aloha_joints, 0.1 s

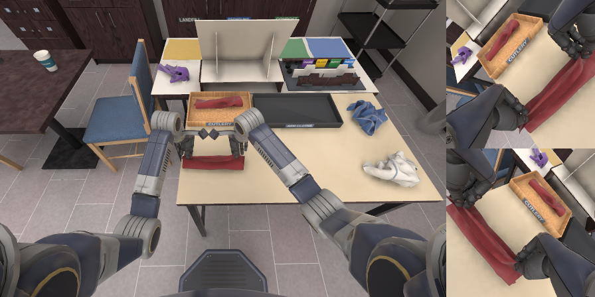R joints 9 35 -46 75 17 -83 23, 510 -49 60, -30 -7 -95, 93 21 -31, 0, tips 15 40 125, 21 52 126, 4 49 126, -12 47 122, -27 49 109. L joints -2 25 -7 80 4 -85 -2, 511 137 58, -30 6 -95, -93 19 31, 0, tips 15 -39 126, 22 -51 126, 3 -47 126, -13 -47 122, -27 -49 110. Torso joints 707. Base. Head 0 56. Camera 105 0 706, 56 0 -83, 0 -100 0
[-0.042, 0.429, -0.118, 1.399, 0.065, -1.490, -0.030, 0.00, 0.015, -0.039, 0.126, 0.022, -0.051, 0.126, 0.003, -0.047, 0.126, -0.013, -0.047, 0.122, -0.027, -0.049, 0.110, 0.161, 0.605, -0.798, 1.314, 0.297, -1.440, 0.393, 0.00, 0.015, 0.040, 0.125, 0.021, 0.052, 0.126, 0.004, 0.049, 0.126, -0.012, 0.047, 0.122, -0.027, 0.049, 0.109, 0.707, 0.000, 0.000, 0.000, 0.000, 0.979]

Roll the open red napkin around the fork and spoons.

[-0.045, 0.467, -0.119, 1.337, 0.065, -1.493, -0.030, 0.00, 0.017, -0.058, 0.119, 0.021, -0.042, 0.122, 0.004, -0.044, 0.124, -0.013, -0.047, 0.122, -0.028, -0.050, 0.109, 0.143, 0.644, -0.793, 1.246, 0.336, -1.430, 0.385, 0.00, 0.016, 0.058, 0.119, 0.020, 0.040, 0.122, 0.004, 0.045, 0.124, -0.012, 0.048, 0.122, -0.028, 0.050, 0.109, 0.707, 0.000, 0.000, 0.000, -0.001, 0.979]
